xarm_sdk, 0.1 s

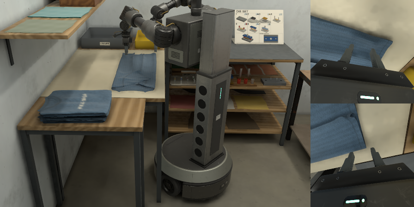R 539 -151 53, 0 0 -100, 67 -74 0, 50. L 641 57 52, 1 0 -100, 73 -69 0, 50. Base. Camera -1164 1556 803, 63 -63 -45, -71 -71 0
right.set_servo_cartesian([539.2, -151.3, 53.2, 179.8, 0.0, 41.9])
right.set_gripper_position(383)
left.set_servo_cartesian([641.2, 57.4, 52.5, 179.9, -0.3, 46.7])
left.set_gripper_position(384)
base.move(0.0, 0.0, 0.0)

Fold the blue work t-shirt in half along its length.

right.set_servo_cartesian([542.3, -137.5, 52.9, 179.9, 0.1, 43.3])
left.set_servo_cartesian([641.1, 62.2, 52.2, 179.9, -0.2, 47.1])
base.move(0.0, 0.0, -0.8)
